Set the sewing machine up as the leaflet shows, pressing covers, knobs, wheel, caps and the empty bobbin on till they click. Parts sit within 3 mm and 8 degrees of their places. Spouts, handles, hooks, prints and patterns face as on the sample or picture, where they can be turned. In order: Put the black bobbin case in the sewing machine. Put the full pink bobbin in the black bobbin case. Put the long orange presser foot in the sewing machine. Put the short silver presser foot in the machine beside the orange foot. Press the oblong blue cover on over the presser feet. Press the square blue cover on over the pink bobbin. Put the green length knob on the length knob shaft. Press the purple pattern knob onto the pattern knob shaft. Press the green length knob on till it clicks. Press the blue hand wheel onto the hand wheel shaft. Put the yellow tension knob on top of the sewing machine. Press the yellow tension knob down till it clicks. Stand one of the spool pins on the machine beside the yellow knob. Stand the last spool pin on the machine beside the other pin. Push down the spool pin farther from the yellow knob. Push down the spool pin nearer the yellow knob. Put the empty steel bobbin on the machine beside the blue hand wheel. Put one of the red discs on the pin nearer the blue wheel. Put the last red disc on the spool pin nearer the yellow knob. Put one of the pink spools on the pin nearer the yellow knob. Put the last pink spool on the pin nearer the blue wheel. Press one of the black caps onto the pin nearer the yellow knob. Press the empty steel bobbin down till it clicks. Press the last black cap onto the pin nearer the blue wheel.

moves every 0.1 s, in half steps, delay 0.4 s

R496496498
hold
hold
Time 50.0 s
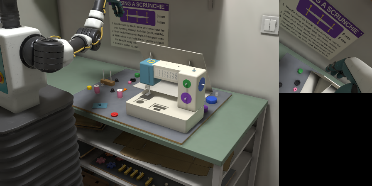C525 R460582669499600500563500577096t515488623i521606624m504606625r487607622l472604602e441590594

R498498499
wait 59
Ri501500500r500492501l500499501
Ri502500500m501500500r500462496l502480507
Rm502500500r502437471l505448498
Rm502500500r502447450l507438471
Ri501500500r502474451l505459452
Rr501495473l502486462
Rl500500482
hold
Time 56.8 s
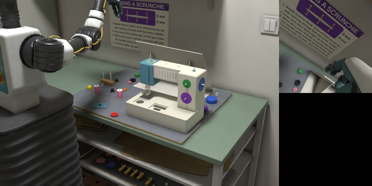C525 R460582669499600500563500577096t515488623i523605624m505606625r487566616l474580609e441590594

Rr500501499
R498498499r500501499
R513506500501506498500
R530514501502514496500
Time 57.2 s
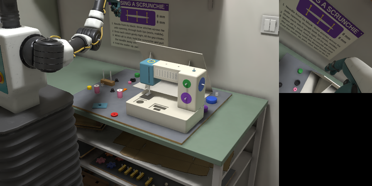C525 R460582669499600500563500577096t515488623i524605624m506606625r490540567l478538561e441590594

R553524500503522493500
R566528500504528491500
R579530497503532488500
R582532494504534486500
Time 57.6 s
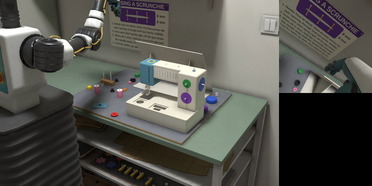C525 R461582670500600500564500577096t515488623i524605624m506606625r490540567l478538560e442591594

R585530489505532485500
R584530486505532485500
R585526483506532483500
R584526482506532483500
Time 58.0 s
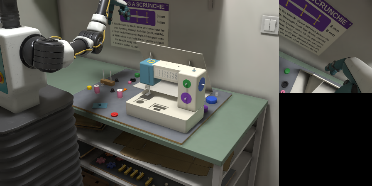C525 R473588670505600502576495565096t515488623i524605624m506606625r490540567l478538560e444594593

R585526478507530481500
R584522475507528481500
R584520471506528478500
R583516468507528477500
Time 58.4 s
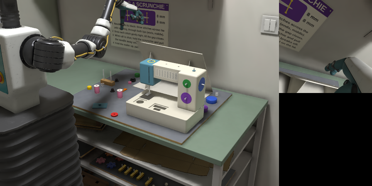C525 R492594667516599503588484545096t515488623i524605624m506606625r490540567l478538560e448599591

R581514467507526477500
R583512464506526474500
R582508461506524474500
R580508460506522472500
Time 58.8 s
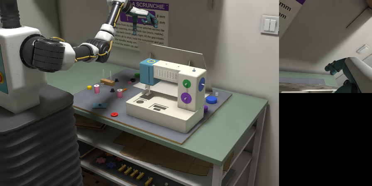C525 R508599663527596503592473529096t515488623i524605624m506606625r490540567l478538560e451603589

R579504458507520470500
R578500455505520469500
R577496454504518469500
R575492453504516467500
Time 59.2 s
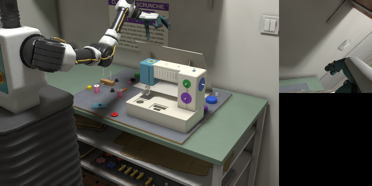C525 R525601656542591500590458512096t515488623i524605624m506606625r490540567l478538560e454607586

R573490452503512466500
R572486450504510464500
R569480451502508463500
R567480452500506462500
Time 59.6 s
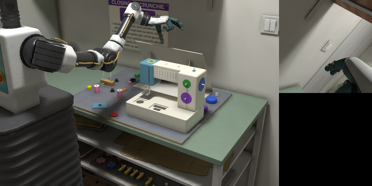C525 R541602648559581497581441499096t515488623i524605624m506606625r490540567l478538560e458611582

R564474453498502462500
R559474455498500462500
R555470457495496463500
R552466460494494462500
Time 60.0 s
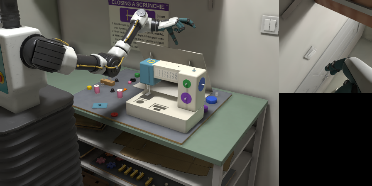C525 R556600639575566494565425492096t515488623i524605624m506606625r490540567l478538560e462616577

R546466464491490463500
R539464468491488463500
R535464472488484464500
R530464479487482467500
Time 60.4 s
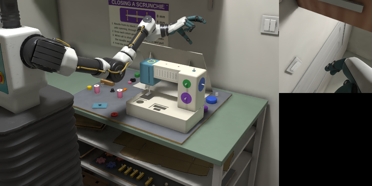C525 R569594630589545492545411493096t515488623i524605624m506606625r490540567l478538560e467619572

R526466483483480470500
R519468487482478472500
R515472492479476475500
R511474496479476479500
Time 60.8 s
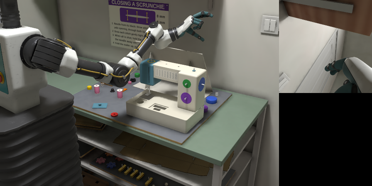C525 R578588624597523497523403502096t515488623i524605624m506606625r490540567l478538560e471622565

R504482497486484487500
hold
hold
R494494499500500500500
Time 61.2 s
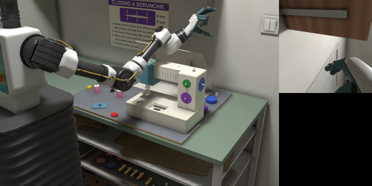C525 R583582622599505510503401516096t515488623i524605624m506606625r490540567l478538560e476624559

hold
hold
hold
R496496498
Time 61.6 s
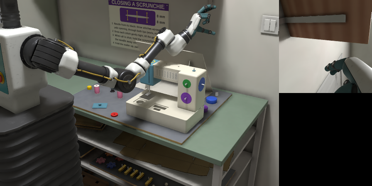C525 R584580622599500517496402522096t515488623i524605624m506606625r490540567l478538560e477624556

hold
hold
R497490501489490495500
R499486502480480491500
R502488501472474489500
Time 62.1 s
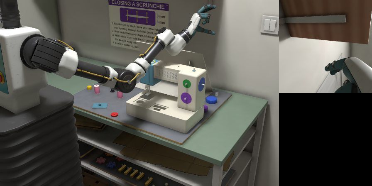C525 R584580622599500517496402522096t515488623i524605624m506606625r490540567l478538560e478624556

R498494504473476492500
R494494504478482494500e528494460
R492492503486488496500
hold
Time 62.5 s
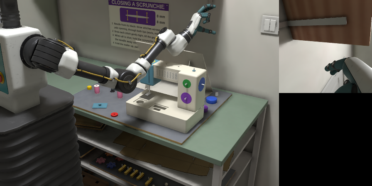C525 R584579623598499522492404527096t515488623i524605624m506606625r490540567l478538560e479624554

hold
hold
hold
hold
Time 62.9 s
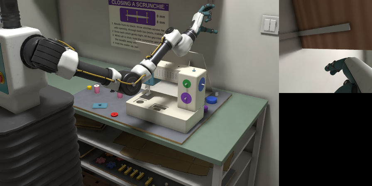C525 R584579624594499535484410540096t515488623i524605624m506606625r490540567l478538560e484624547

hold
hold
hold
hold
hold
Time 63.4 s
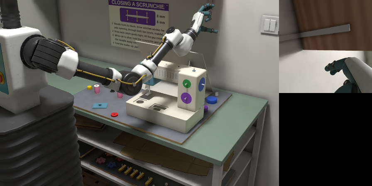C525 R584579624594499535484410540096t515488623i524605624m506606625r490540567l478538560e484623547

R495496497
R503508493492502498500
R518532484478504496500e510496478
R537560469462508491500e518492462
R552586451449510487500e523490451
R561606431437508484500
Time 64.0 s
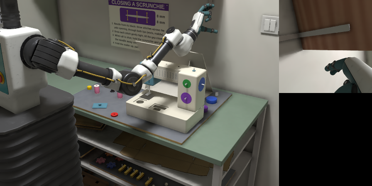C525 R585579624594499535484410541096t515488623i524605624m506606625r490540567l478538560e484623547

R564614415432506481500
R560614400430504480500
R552604394434502480500
R496494503500500500500
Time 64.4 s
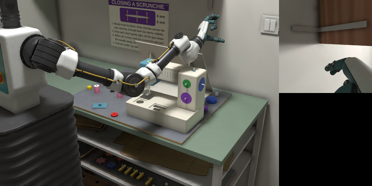C525 R593592618595502530482424563096t515488623i524605624m506606625r490540567l478538560e486623541

hold
R498492499
hold
hold
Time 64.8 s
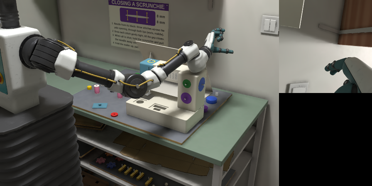C525 R598602610596501528478442578096t515488623i524605624m506606625r490540567l478538560e490621534

hold
hold
R490474507502498496500t500508501i500489501m500492500
R488450512505496494500t500512501i500485501m500488500
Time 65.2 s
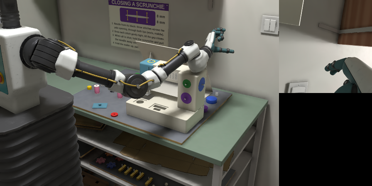C525 R599601609596501528478442578096t515488623i524605624m506606625r490540567l478538560e490621534

R481412518508494488500t500513501i500487500m500488500
R472390518507492486500t500512500i500489500m500488500
R462374515503488479500t500513500i500488500m500488500
R456376508497486479500t500513500i500489500m500488500
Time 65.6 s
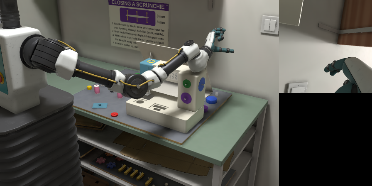C525 R599600610596500528477442578093t515492624i524598626m506602625r490540567l478538560e490621534

R456402499487486481500t500505500i500495500m500490500
R454436494475486486500t500504500i500497500m500495500
R458482491466490497500t500503500m500496500
R462514491460494506500m500498500
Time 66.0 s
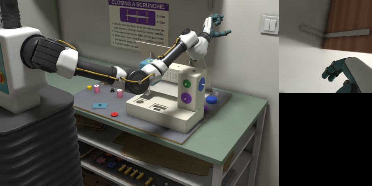C525 R594580613593489534466442574060t515508624i524582625m506586625r490540567l478538560e491618536

R467542491460502514500t500504500i500497500m500497500r500500499l501501499
R469552490462508520500t500499500i500499500m500499500
R471560486467514524500t500501500m500501500
R472556485472520527500i500501500m500501500
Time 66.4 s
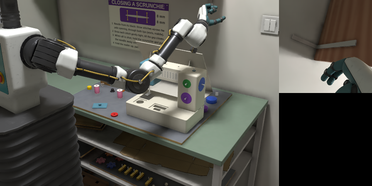C525 R587571613589490543457458579048t515515624i524578625m506578625r490540567l478538560e492617535

R470556479478524529500t500501500
R466548478484528530500
R464544474489532528500
R462538473494536528500
